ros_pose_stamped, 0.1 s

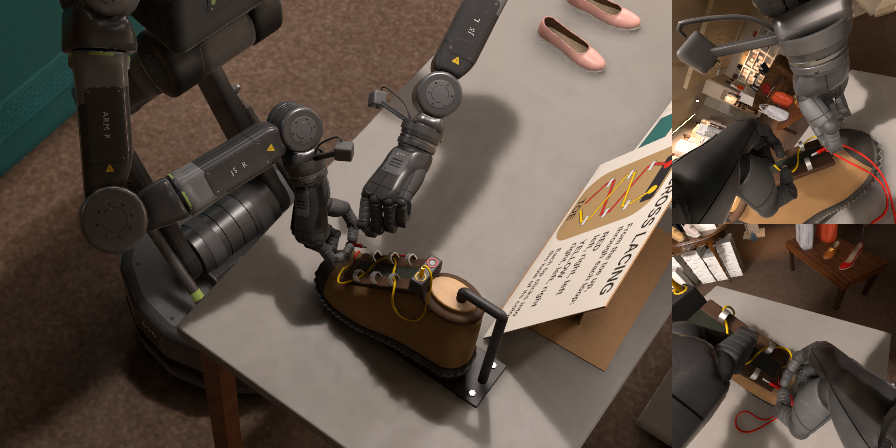R 436 -106 99, 49 44 -75, 33 -89 -31, 0, tips 18 37 106, 20 52 108, 7 46 62, -10 43 56, -22 42 51. L 479 -83 161, 36 -26 -89, -1 96 -29, 5, tips 18 -32 106, 18 -62 108, 6 -43 74, -9 -40 66, -21 -39 60. Base. Camera 1059 -810 1591, -38 40 -84, 69 72 3
right_pose: {position: {x: 0.4358, y: -0.1063, z: 0.0986}, orientation: {x: -0.929, y: -0.114, z: -0.286, w: 0.204}}
right_gripper: {position: 0.0000}
right_thumb: {thumb_x: 0.0177, thumb_y: 0.0373, thumb_z: 0.1064}
right_index: {index_x: 0.0202, index_y: 0.0522, index_z: 0.1075}
right_middle: {middle_x: 0.0067, middle_y: 0.0455, middle_z: 0.0621}
right_ring: {ring_x: -0.0097, ring_y: 0.0429, ring_z: 0.0555}
right_little: {little_x: -0.0218, little_y: 0.0423, little_z: 0.0508}
left_pose: {position: {x: 0.4785, y: -0.0826, z: 0.1614}, orientation: {x: -0.034, y: 0.972, z: -0.141, w: 0.183}}
left_gripper: {position: 0.0055}
left_thumb: {thumb_x: 0.0176, thumb_y: -0.0319, thumb_z: 0.1062}
left_index: {index_x: 0.0183, index_y: -0.0616, index_z: 0.1076}
left_middle: {middle_x: 0.0059, middle_y: -0.0431, middle_z: 0.0742}
left_ring: {ring_x: -0.0095, ring_y: -0.0403, ring_z: 0.0657}
left_little: {little_x: -0.0214, little_y: -0.0388, little_z: 0.0595}
base: {forward: 0.0000, left: 0.0000, turn_left: 0.000}

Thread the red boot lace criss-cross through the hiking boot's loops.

right_pose: {position: {x: 0.4381, y: -0.1066, z: 0.0960}, orientation: {x: -0.940, y: -0.095, z: -0.271, w: 0.183}}
right_thumb: {thumb_x: 0.0187, thumb_y: 0.0426, thumb_z: 0.1034}
right_index: {index_x: 0.0206, index_y: 0.0471, index_z: 0.1039}
right_middle: {middle_x: 0.0067, middle_y: 0.0451, middle_z: 0.0625}
right_ring: {ring_x: -0.0099, ring_y: 0.0427, ring_z: 0.0556}
right_little: {little_x: -0.0216, little_y: 0.0420, little_z: 0.0516}
left_pose: {position: {x: 0.4785, y: -0.0826, z: 0.1615}, orientation: {x: -0.034, y: 0.972, z: -0.141, w: 0.183}}
left_gripper: {position: 0.0058}
left_thumb: {thumb_x: 0.0176, thumb_y: -0.0318, thumb_z: 0.1061}
left_index: {index_x: 0.0182, index_y: -0.0613, index_z: 0.1075}
left_middle: {middle_x: 0.0058, middle_y: -0.0434, middle_z: 0.0738}
left_ring: {ring_x: -0.0095, ring_y: -0.0401, ring_z: 0.0652}
left_little: {little_x: -0.0212, little_y: -0.0388, little_z: 0.0595}
